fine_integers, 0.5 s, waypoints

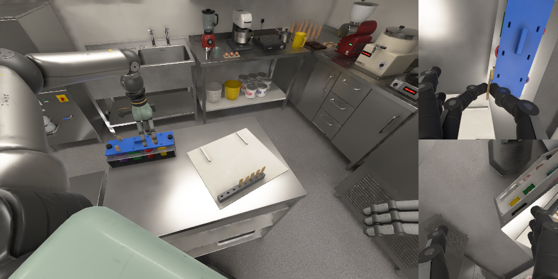R 378 -304 367, 0 0 -100, 0 100 0, 126, tips 0 -75 145, 23 74 147, 0 74 147, -23 74 147. L 502 517 214, -6 -6 -100, 74 67 -9, 0, tips 0 9 145, 23 -80 145, 0 -6 146, -23 -78 145. Base. Head 25 47. Camera 126 35 750, 61 29 -74, 43 -90 0
37752,-30387,36699,-11,-31407,-10,12610,0,-7531,14509,2303,7364,14674,0,7364,14674,-2303,7364,14674,50168,51672,21352,-12595,-28387,1240,0,0,920,14454,2303,-7976,14460,0,-642,14627,-2303,-7758,14503,0,0,0,4430,8240

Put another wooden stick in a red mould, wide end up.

37772,-30328,36709,-11,-31405,-22,12610,0,-7528,14510,2303,7360,14675,0,7360,14675,-2303,7360,14675,50835,66571,19437,-13531,-27872,1117,0,0,127,14133,2303,-7940,14477,0,607,14054,-2303,-7817,14518,8,-4,3,4411,8240
